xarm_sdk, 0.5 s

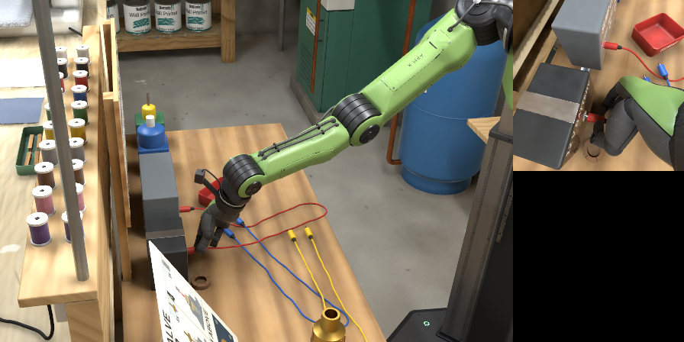R 631 -486 41, 64 2 -77, -60 -62 -51, 1, tips 16 34 106, 18 56 108, 6 45 63, -10 44 56. Base. Camera 1429 273 949, -67 -51 -53, -61 79 2
arm.set_servo_cartesian([631.3, -486.2, 41.4, -146.7, -22.6, -57.9])
arm.set_gripper_position(12)
arm.move_thumb(16.5, 34.3, 106.4)
arm.move_index(18.4, 56.4, 108.4)
arm.move_middle(6.5, 45.1, 62.9)
arm.move_ring(-10.5, 43.5, 55.9)
base.move(0.0, 0.0, 0.0)

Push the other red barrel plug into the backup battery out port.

arm.set_servo_cartesian([637.9, -488.8, 45.6, -145.5, -23.0, -58.6])
arm.set_gripper_position(0)
arm.move_thumb(21.3, 57.1, 91.9)
arm.move_index(24.0, 34.3, 91.5)
arm.move_middle(6.5, 45.1, 63.1)
arm.move_ring(-10.7, 42.7, 55.7)
